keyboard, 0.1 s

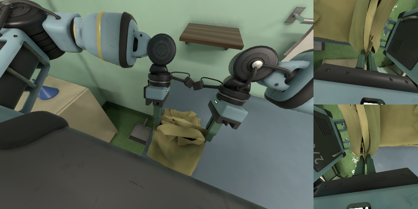R 157 311 126, -23 88 -42, 26 47 84, 8. L 3 310 178, -5 87 -49, -26 -48 -84, 7. Base. Head 20 52. Camera 525, 0 78 62, 100 0 0

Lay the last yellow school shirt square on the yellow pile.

R> d3 f8 w9 k1 x1 L> d3 f7 w9 k1 x2
